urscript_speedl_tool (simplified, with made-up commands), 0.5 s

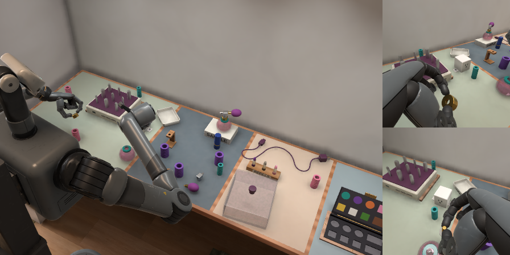R -213 1067 1125, -49 87 5, 39 17 90, 0, tips 17 34 108, 24 52 109, 6 45 63, -13 42 57. L -478 1090 1230, 44 81 -39, -66 0 -75, 10, tips 17 -27 108, 25 -62 109, 6 -45 64, -14 -43 56. Base. Camera 1230, 2 68 73, 100 -3 0

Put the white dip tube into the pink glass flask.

right: speedl(in_tool([0.017, -0.038, 0.055, 0.17, -0.06, -0.33]), a=5)
right: rq_move(255)
right: set_thumb([0.000, 0.000, 0.000])
right: set_index([0.000, 0.000, 0.000])
right: set_middle([0.000, 0.000, 0.000])
right: set_ring([0.000, 0.000, 0.000])
left: speedl(in_tool([0.000, 0.000, 0.000, 0.00, 0.00, 0.00]), a=5)
left: rq_move(255)
left: set_thumb([0.000, 0.000, 0.000])
left: set_index([0.000, 0.000, 0.000])
left: set_middle([0.000, 0.000, 0.000])
left: set_ring([0.000, 0.000, 0.000])
set_base([0.000, 0.000, 0.000])
